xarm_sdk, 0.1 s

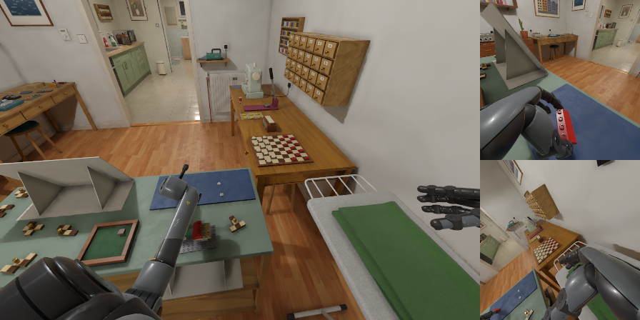R 507 -162 397, -2 88 -47, 96 -11 -25, 96, tips 17 -13 122, 29 106 123, 6 107 125, -18 107 121. L 515 586 57, 57 5 -82, 21 -97 8, 36, tips 14 -11 124, 27 -83 125, 6 -44 65, -13 -41 58. Camera 127 43 683, 69 39 -60, 49 -87 0
right.set_servo_cartesian([506.6, -162.3, 396.5, -152.2, -57.6, 59.7])
right.set_gripper_position(850)
right.move_thumb(16.8, -12.7, 121.9)
right.move_index(29.1, 105.9, 123.5)
right.move_middle(5.6, 107.0, 124.6)
right.move_ring(-18.0, 106.8, 121.1)
left.set_servo_cartesian([515.0, 585.6, 57.5, 174.2, -34.9, 15.3])
left.set_gripper_position(318)
left.move_thumb(14.2, -11.1, 123.6)
left.move_index(26.9, -83.4, 125.3)
left.move_middle(5.6, -43.8, 65.3)
left.move_ring(-13.4, -41.0, 57.9)

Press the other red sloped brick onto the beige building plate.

right.set_servo_cartesian([505.9, -162.6, 396.8, -152.3, -57.7, 59.7])
left.set_servo_cartesian([503.4, 560.5, 85.3, 174.2, -34.9, 8.3])
left.set_gripper_position(186)
left.move_thumb(21.2, -42.1, 117.6)
left.move_index(24.9, -52.6, 118.4)
left.move_middle(5.6, -44.8, 63.7)
left.move_ring(-13.2, -41.1, 57.8)
